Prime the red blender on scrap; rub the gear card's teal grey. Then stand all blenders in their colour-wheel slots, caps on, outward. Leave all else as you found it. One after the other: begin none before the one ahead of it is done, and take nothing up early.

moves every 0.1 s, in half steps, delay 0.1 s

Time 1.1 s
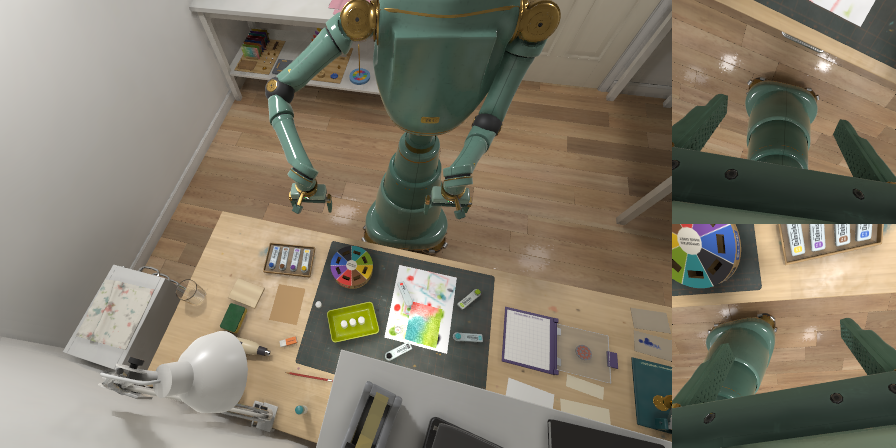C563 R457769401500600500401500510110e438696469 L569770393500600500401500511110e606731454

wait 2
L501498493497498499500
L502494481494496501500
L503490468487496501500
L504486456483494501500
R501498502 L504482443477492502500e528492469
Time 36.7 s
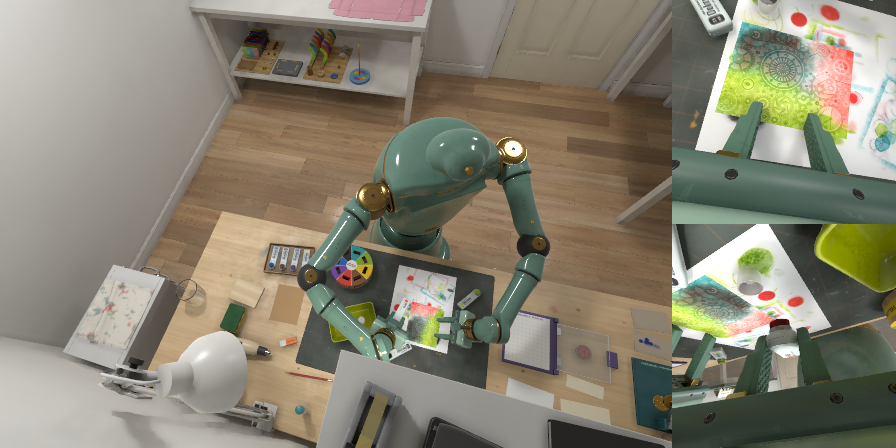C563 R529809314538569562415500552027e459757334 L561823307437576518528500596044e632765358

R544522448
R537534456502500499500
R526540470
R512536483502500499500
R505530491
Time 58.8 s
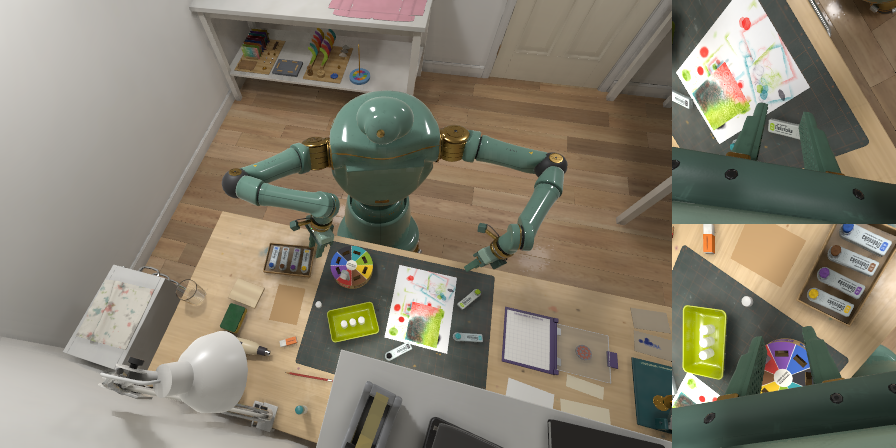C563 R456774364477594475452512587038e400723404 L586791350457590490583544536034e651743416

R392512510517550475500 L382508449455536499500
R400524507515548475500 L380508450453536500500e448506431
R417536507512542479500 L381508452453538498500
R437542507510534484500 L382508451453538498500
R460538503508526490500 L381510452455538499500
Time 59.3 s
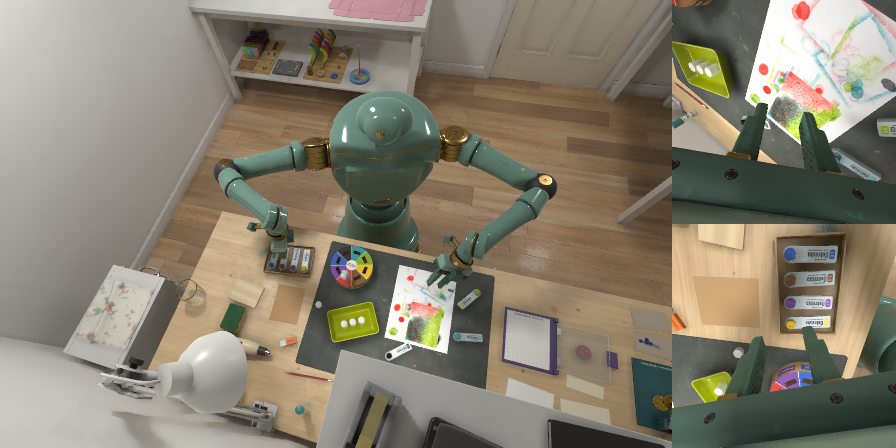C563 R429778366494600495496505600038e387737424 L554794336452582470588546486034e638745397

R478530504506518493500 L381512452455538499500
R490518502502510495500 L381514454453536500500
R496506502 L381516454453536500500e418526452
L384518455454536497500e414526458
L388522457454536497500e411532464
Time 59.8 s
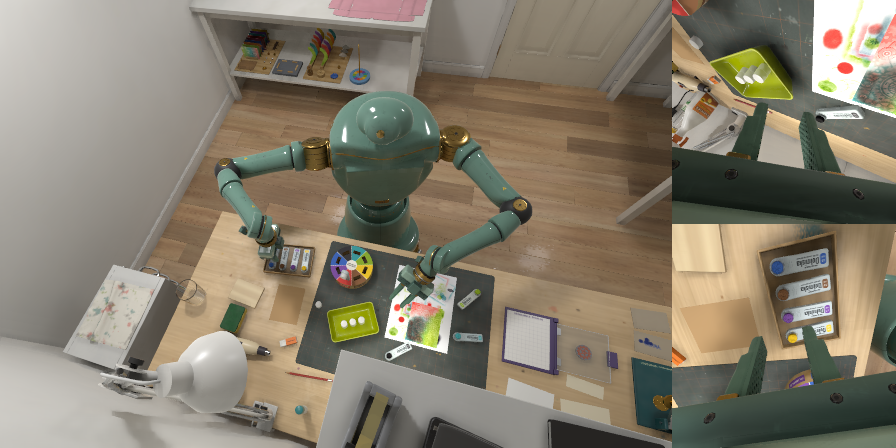C563 R423785366501600500511500599038e385741428 L521798323440568458575529441034e617752381

L402526464460532499500
L420526471467526500500
L444524480473520499500
L465520486480514500500
L482512491489508501500
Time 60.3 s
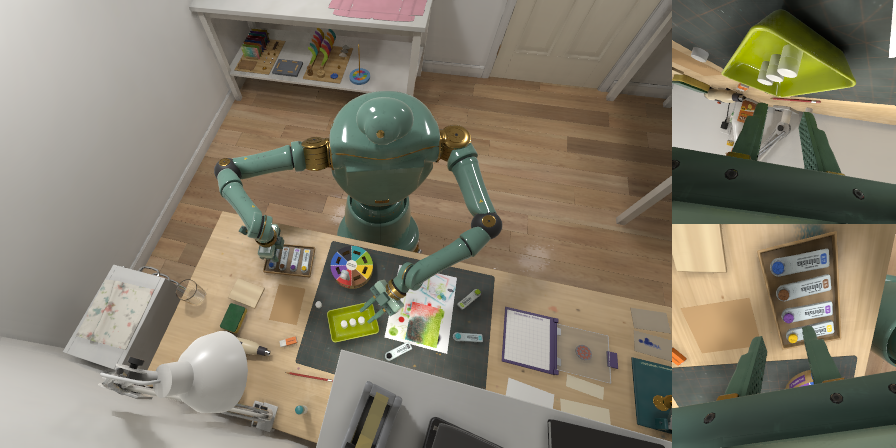C563 R423785366500600500511500599038e385741428 L497805314429555456555504417034e597760375

L494504496
hold
hold
L495524504
L492546506
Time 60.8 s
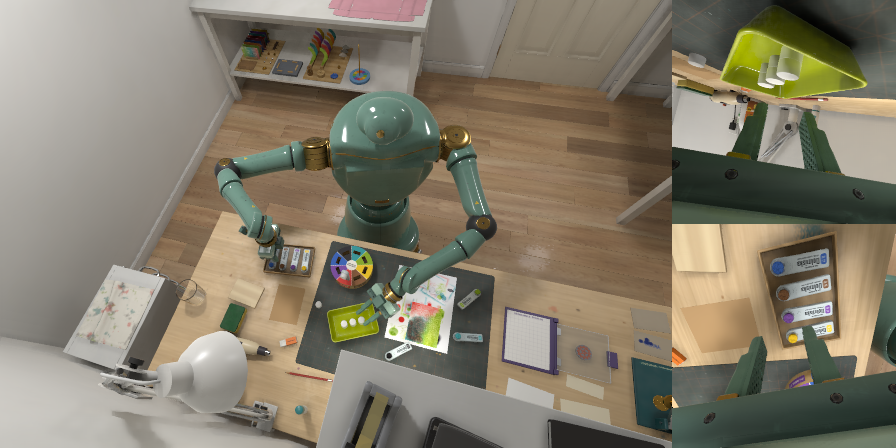C563 R423785366500600500511500599038e385741428 L495807313428553456552500415034e595761375

L494548505499500498500
L498538501
L501522502
hold
hold
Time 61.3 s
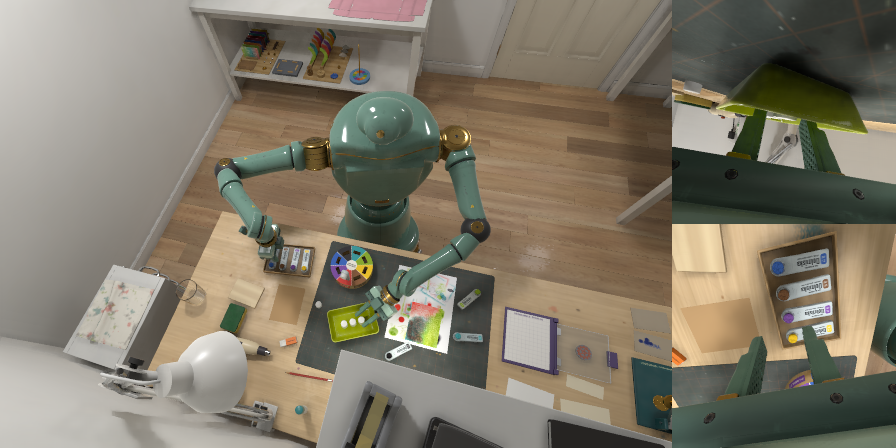C563 R423785366500600500511500599038e385741428 L493817314428553456552500415034e592768376

L500498500500500500466
hold
hold
hold
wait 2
L499478503
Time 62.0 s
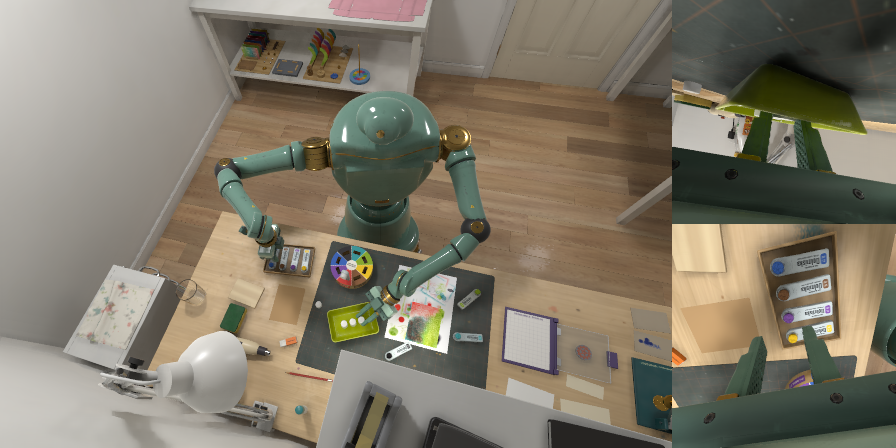C563 R423785366500600500511500599038e385741428 L493817314428553456552500415023e592768376

L503456503e514474496
L528440509498498501500e539462499
L556434516
L583442521501498502500
L599458527
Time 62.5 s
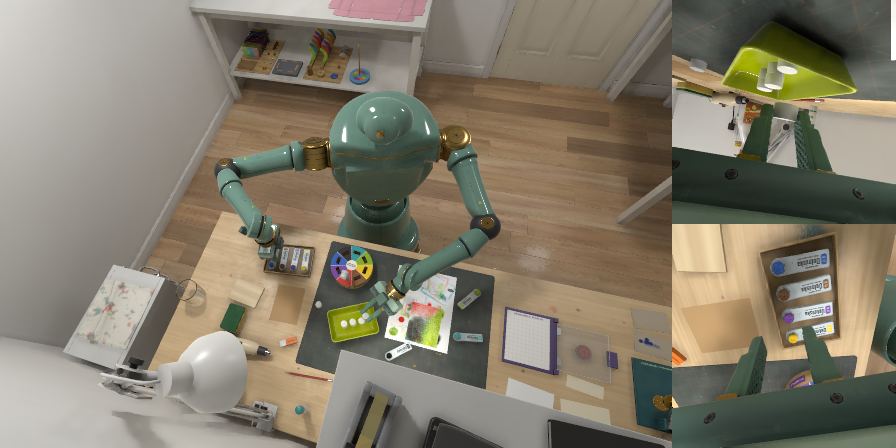C563 R423785366500600500511500599038e385741428 L500805315428553454554499416023e600761376

L607470527500498500500
L610476528e596470546
L611484530e591468553
L613488529502500499500e585472560
L613492529502498499500e580478567
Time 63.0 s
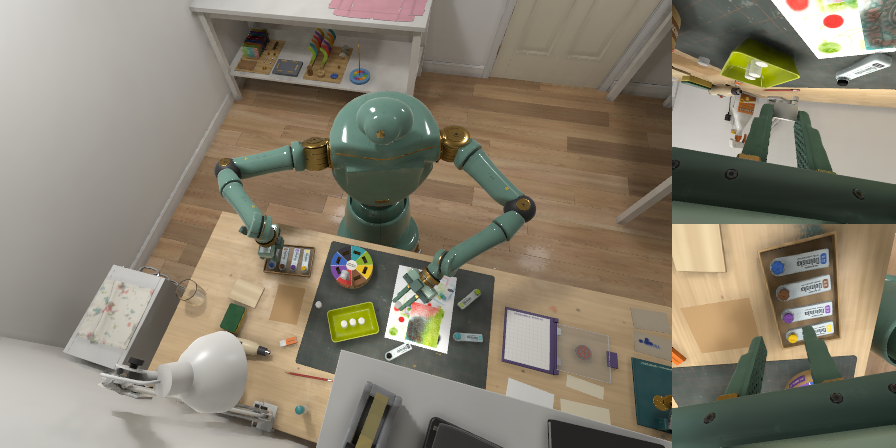C563 R423785366500600500511500599038e385741428 L528797323429552453555499417023e627754387

L613496529e573486572
L613500529501498502500e570496580
L613502529
L613506529500498500500
L613508529
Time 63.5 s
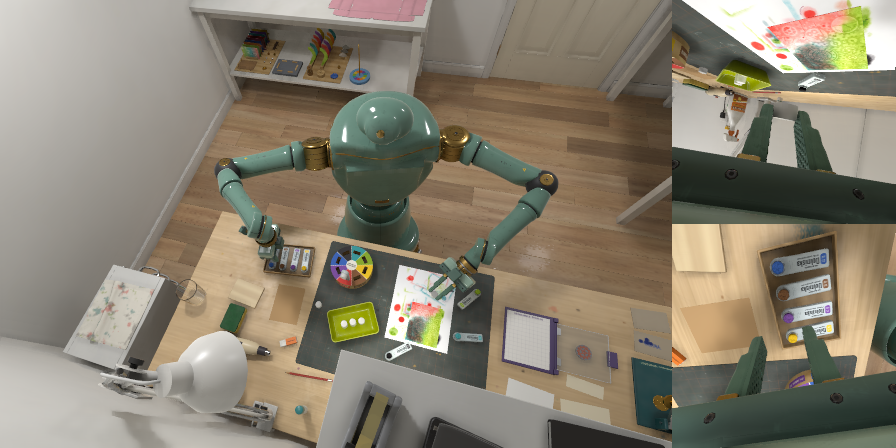C563 R423785366500600500511500599038e385741428 L559797330430552451557500418023e647751408

L613512529500498500500
L615516528
L612522527
L605526526500498500500
L587532521
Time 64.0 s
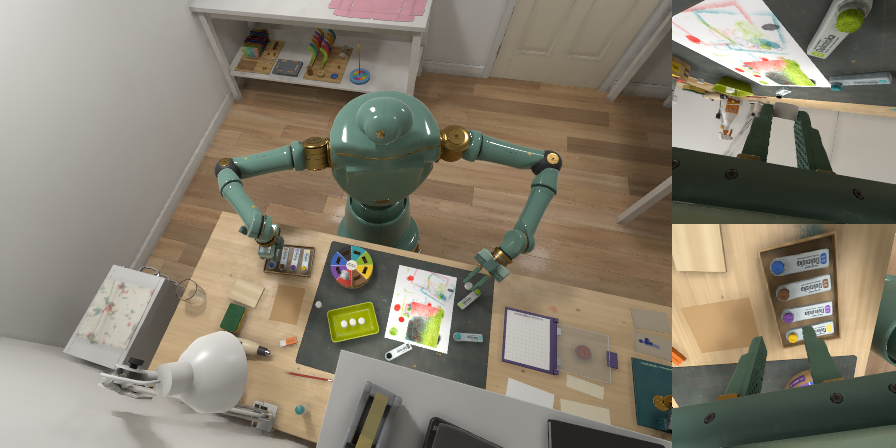C563 R423785366500600500511500599038e385741428 L590800338431552450558500419023e656755430

L568534517
L547530511
L530524508
L516516506
hold
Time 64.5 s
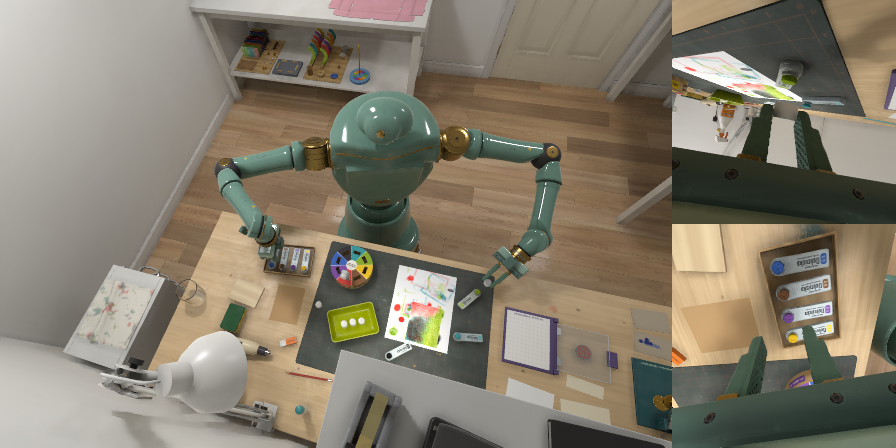C563 R423785366500600500511500599038e385741428 L606808342431552450559500419023e658755437

L501500502502498499500
hold
L500500500
hold
L497500497
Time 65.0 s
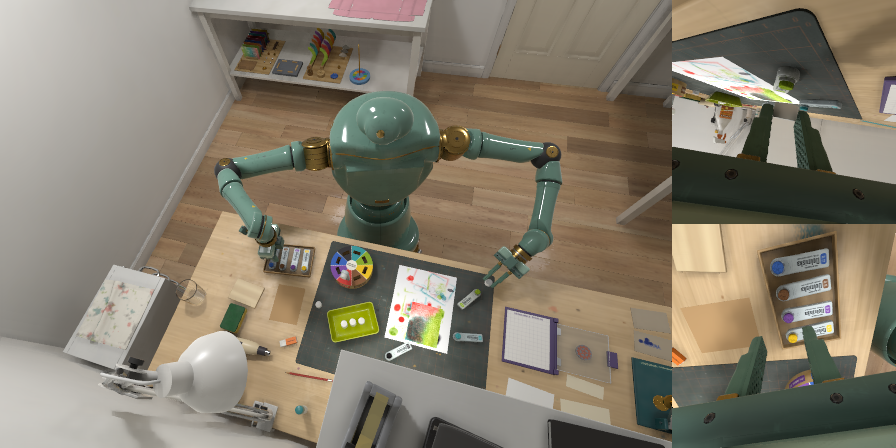C563 R423785366500600500511500599038e385741428 L607809342432553449560500420023e658755437

L482500489498502501500
L466502478
L464512475
L471520480499500498500
L484522490
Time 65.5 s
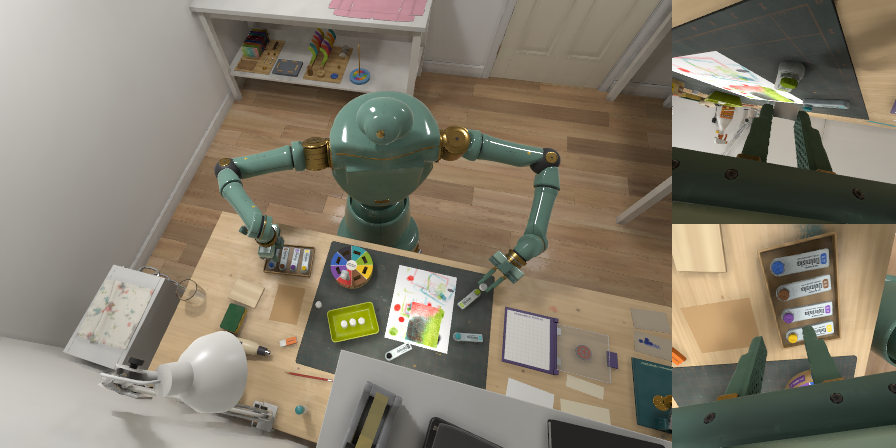C563 R423785366500600500511500599038e385741428 L601811338431552450559500419023e657757432

L495520498e496500486
L501520502500500500500e497504495
L501520502e497508495
L501522502
L500518500
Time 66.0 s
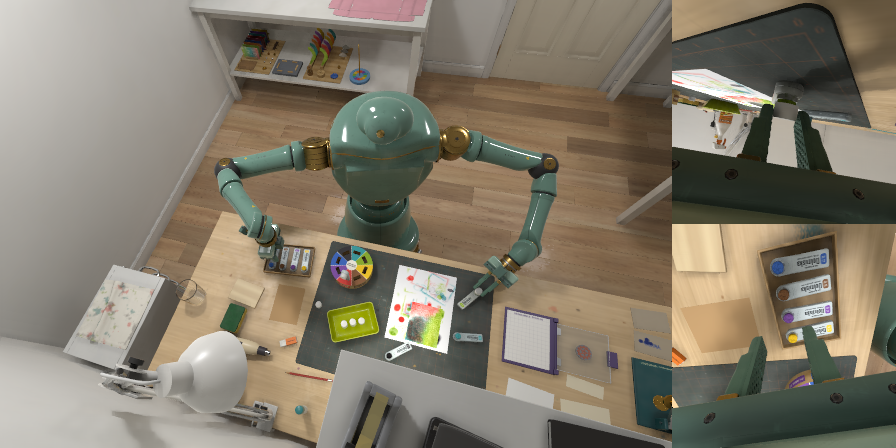C563 R423785366500600500511500599038e385741428 L599817337431553450559500419023e655759429

hold
L501508502
hold
hold
L501504502
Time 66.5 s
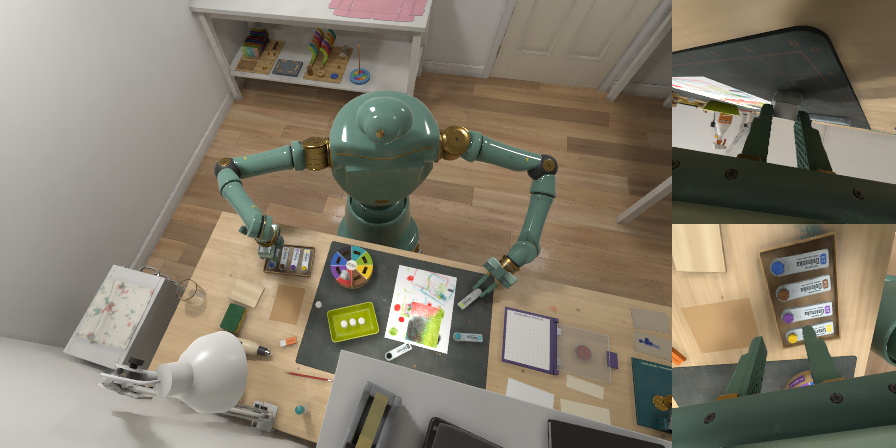C563 R423785366500600500511500599038e385741428 L599818337431552450559499419023e655760428

L501486502
L499460503499504498500
L489430505490516493500
L475418514481530487500
L458424524471544480500
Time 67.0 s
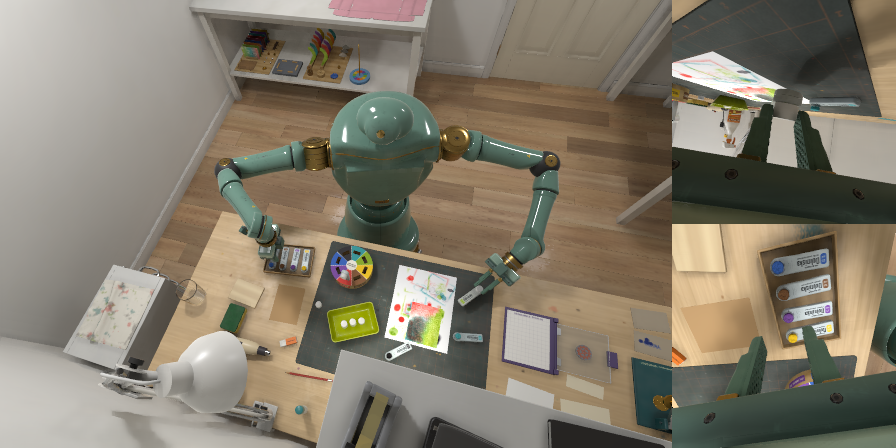C563 R423785366500600500511500599038e385741428 L598808338429553453552493415023e656757430

L444436531465554477500
L433448536460558476500
L428460540458558476500
L426468541458556476500
L426474541458556476500e492488473
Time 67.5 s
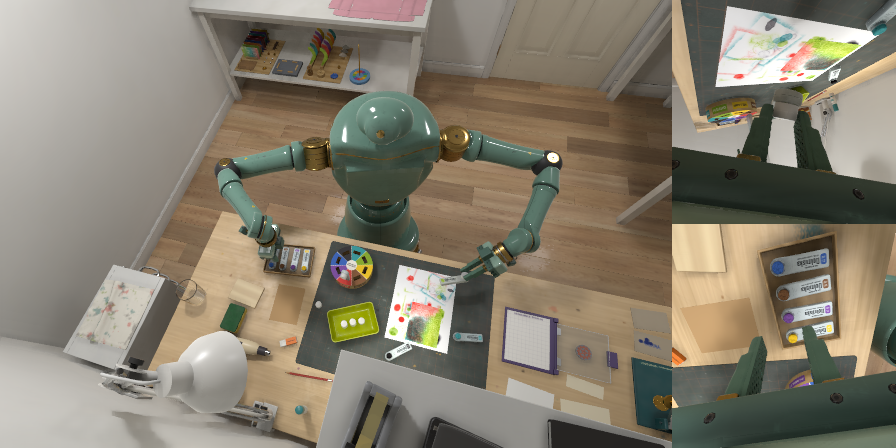C563 R423785366500600500511500599038e385741428 L581794347423557471500454411023e656754428

L424478540456556476500
L426482539455554479500
L426486539457554478500
L426488539454554477500
L426490536454554477500
